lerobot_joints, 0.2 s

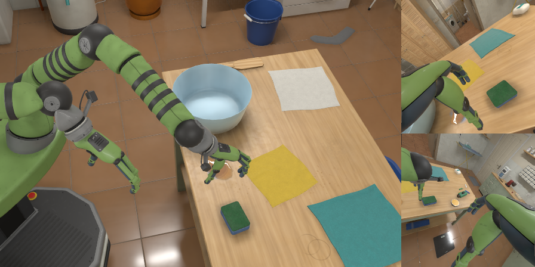R joints -46 26 -7 82 -40 59 51, 604 41 375, 0 0 -100, 100 0 0, 118, tips 15 -28 141, 23 110 144, 6 110 144. L joints -2 40 2 76 -63 56 82, 780 320 157, 0 -1 -100, -66 -75 1, 94, tips 15 14 145, 23 -95 144, 6 -95 144. Torso joints 453. Camera 1112 -374 1285, -33 55 -77, 85 53 1
{"right_j1.pos": -45.5, "right_j2.pos": 25.8, "right_j3.pos": -6.7, "right_j4.pos": 82.3, "right_j5.pos": -40.4, "right_j6.pos": 58.9, "right_j7.pos": 50.6, "right_grip.pos": 100, "right_thumb_x.pos": 15.1, "right_thumb_y.pos": -27.7, "right_thumb_z.pos": 140.8, "right_index_x.pos": 23.2, "right_index_y.pos": 110.2, "right_index_z.pos": 143.8, "right_middle_x.pos": 6.2, "right_middle_y.pos": 110.4, "right_middle_z.pos": 143.8, "left_j1.pos": -2.5, "left_j2.pos": 39.8, "left_j3.pos": 2.1, "left_j4.pos": 75.8, "left_j5.pos": -62.9, "left_j6.pos": 55.6, "left_j7.pos": 81.7, "left_grip.pos": 80, "left_thumb_x.pos": 15.2, "left_thumb_y.pos": 14.1, "left_thumb_z.pos": 145.2, "left_index_x.pos": 23.1, "left_index_y.pos": -95.0, "left_index_z.pos": 143.8, "left_middle_x.pos": 6.0, "left_middle_y.pos": -95.2, "left_middle_z.pos": 143.7, "t1.pos": 453.1}

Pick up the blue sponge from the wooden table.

{"right_j1.pos": -45.5, "right_j2.pos": 25.7, "right_j3.pos": -6.7, "right_j4.pos": 82.3, "right_j5.pos": -40.4, "right_j6.pos": 59.0, "right_j7.pos": 50.5, "right_grip.pos": 100, "right_thumb_x.pos": 15.1, "right_thumb_y.pos": -27.7, "right_thumb_z.pos": 140.8, "right_index_x.pos": 23.2, "right_index_y.pos": 110.1, "right_index_z.pos": 143.8, "right_middle_x.pos": 6.2, "right_middle_y.pos": 110.4, "right_middle_z.pos": 143.8, "left_j1.pos": -4.4, "left_j2.pos": 50.1, "left_j3.pos": 0.6, "left_j4.pos": 64.6, "left_j5.pos": -62.3, "left_j6.pos": 59.0, "left_j7.pos": 85.5, "left_grip.pos": 80, "left_thumb_x.pos": 15.4, "left_thumb_y.pos": 14.4, "left_thumb_z.pos": 145.4, "left_index_x.pos": 23.1, "left_index_y.pos": -95.2, "left_index_z.pos": 143.8, "left_middle_x.pos": 6.0, "left_middle_y.pos": -94.8, "left_middle_z.pos": 143.7, "t1.pos": 453.0}
